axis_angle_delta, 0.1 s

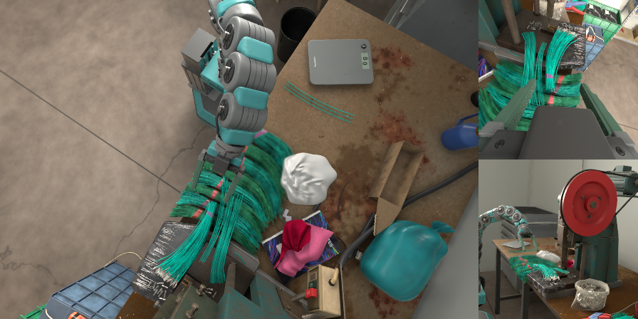R 332 -531 905, 7 -75 -66, -98 -19 11, 80. Camera 401 -498 1505, -9 13 -99, 84 55 0

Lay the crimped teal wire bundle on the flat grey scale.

position: 1.4 -3.6 -0.4; rotation: 0.02 -0.80 -0.60 5.8
